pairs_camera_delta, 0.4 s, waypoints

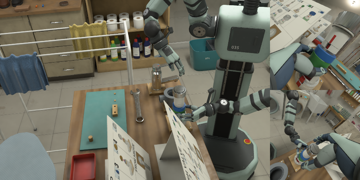R 179 -94 1163, 28 66 69, 49 52 -70, 72, tips 12 -3 104, 20 82 105, 5 82 105, -8 34 56. L 211 98 1238, -90 -14 41, 41 -59 70, 51, tips 14 -8 104, 19 -73 107, 5 -72 105, -9 -37 47. Base. Camera 950, -6 -78 -62

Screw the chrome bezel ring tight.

R: position x=+0 y=+0 z=+0 grip=+1 thumb thumb_x=+0 thumb_y=+0 thumb_z=+0 index index_x=+0 index_y=+0 index_z=+0 middle middle_x=+0 middle_y=+0 middle_z=+0 ring ring_x=+0 ring_y=+0 ring_z=-1 | L: position x=-1 y=-6 z=-4 rotation rx=+0.2 ry=-0.2 rz=+0.2 grip=-14 thumb thumb_x=-2 thumb_y=-13 thumb_z=-1 index index_x=+2 index_y=-1 index_z=+0 middle middle_x=+0 middle_y=+9 middle_z=-1 ring ring_x=+0 ring_y=+0 ring_z=+0 | base forward=+0 left=+0 turn_left=+0.0
